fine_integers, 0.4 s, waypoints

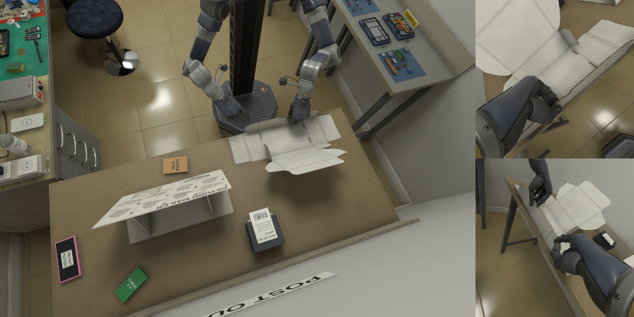R 467 -239 64, 6 16 -99, 79 60 15, 0, tips 33 78 95, 29 110 122, 5 41 64, -10 38 59, -22 37 55. L 538 1 49, -20 -7 -98, -96 22 18, 0, tips 17 -41 122, 19 -54 125, 4 -52 124, -13 -49 122, -27 -49 108. Base. Camera 986 -416 983, -33 13 -94, 29 96 3
46709,-23918,6364,-13730,-27995,-2667,0,3300,7830,9477,2927,11034,12174,549,4054,6360,-957,3760,5874,-2176,3721,5455,53802,109,4929,18441,-22888,-1042,0,1731,-4068,12191,1928,-5376,12527,384,-5199,12421,-1266,-4896,12212,-2679,-4879,10836,0,0,0

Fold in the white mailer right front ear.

50236,-24319,4024,-13539,-27933,-2336,0,3302,7843,9505,2942,11011,12092,547,4056,6352,-964,3728,5925,-2125,3795,5409,53736,201,4173,18441,-22829,-1187,29,1711,-7436,10114,1958,-3564,11718,429,-4553,12111,-1264,-4797,12114,-2651,-4910,10908,-4,2,-1
